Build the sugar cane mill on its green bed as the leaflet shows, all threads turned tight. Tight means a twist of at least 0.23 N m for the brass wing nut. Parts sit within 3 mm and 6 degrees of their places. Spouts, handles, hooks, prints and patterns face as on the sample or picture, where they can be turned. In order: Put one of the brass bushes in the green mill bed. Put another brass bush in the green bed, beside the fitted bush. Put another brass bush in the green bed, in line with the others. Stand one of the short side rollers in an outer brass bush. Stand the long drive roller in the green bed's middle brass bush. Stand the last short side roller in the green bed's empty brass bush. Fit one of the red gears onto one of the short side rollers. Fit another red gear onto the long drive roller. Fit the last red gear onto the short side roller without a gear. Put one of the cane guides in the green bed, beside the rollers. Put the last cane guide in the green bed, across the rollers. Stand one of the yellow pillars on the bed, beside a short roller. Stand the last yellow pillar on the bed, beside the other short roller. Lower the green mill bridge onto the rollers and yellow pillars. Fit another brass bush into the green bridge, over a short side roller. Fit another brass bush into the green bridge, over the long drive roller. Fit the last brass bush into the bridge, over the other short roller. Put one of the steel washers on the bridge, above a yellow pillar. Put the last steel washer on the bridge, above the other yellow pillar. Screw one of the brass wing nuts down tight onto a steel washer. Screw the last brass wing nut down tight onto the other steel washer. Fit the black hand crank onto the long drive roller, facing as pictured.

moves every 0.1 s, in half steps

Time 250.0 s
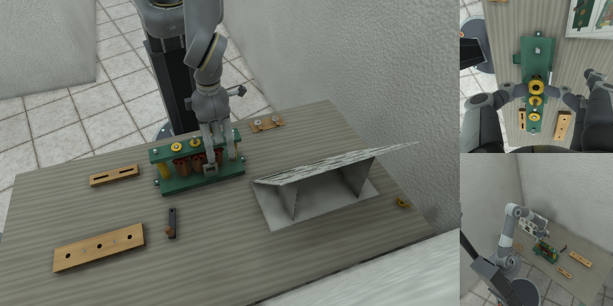C556 R488647366500600502530502405026t500474658i530599674m500523660r470596676e481501426

R500514502i500496502r500499501
R500514502
R500514500
R498516500
R498522500
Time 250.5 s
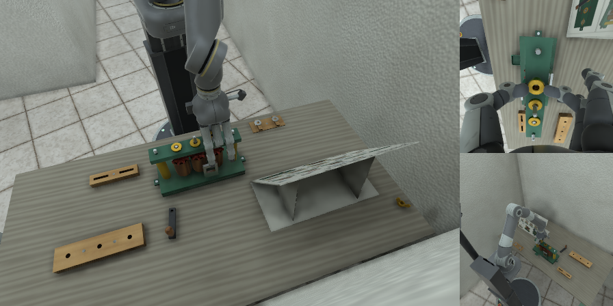C556 R488652366500600501530501405026t500474658i530595676m500523660r470595676e482503424

R500530500
R500536500
R500534502
R500528502
R498524502
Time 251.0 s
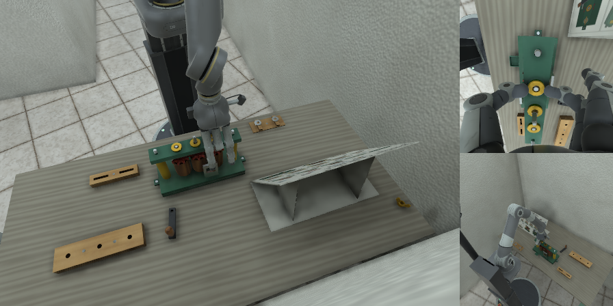C556 R488656366500600501530501405027t500474657i530595676m500524658r470595676e483505421

hold
R500510502
R500498502
R498494500
R498494500
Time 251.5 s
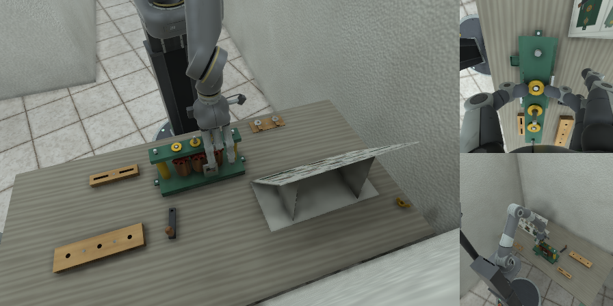C556 R488655366500600502530502405026t500474658i530595676m500523659r470595676e482505421

hold
R500500500
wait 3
Rt500508496m500488495
R500496500t500500499m500499500
R500484500t500498500m500501500
R500470502500498500500t500497500m500503500
R508458511500494500500t500495500i500505497m500505500r500505497
